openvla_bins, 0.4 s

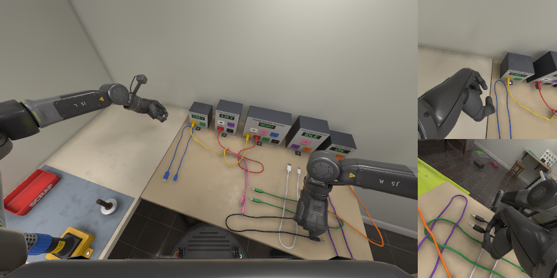R 322 272 491, 15 60 79, -25 80 -55, 0, tips 17 37 107, 19 51 108, 7 45 63, -10 43 56, -22 42 51. L -186 -90 667, 64 63 44, 6 53 -85, 9, tips 18 -30 107, 18 -64 108, 7 -44 75, -10 -40 66, -21 -39 59. Base. Head 0 50. Camera 1383, 0 -61 -79

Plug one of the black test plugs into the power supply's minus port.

116 107 112 127 117 102 0 128 126 129 128 129 129 128 128 128 128 128 128 128 128 128 128 128 128 128 128 128 24 128 128 128 128 128 128 128 128 128 128 128 128 128 128 128 128 128 128 128 128
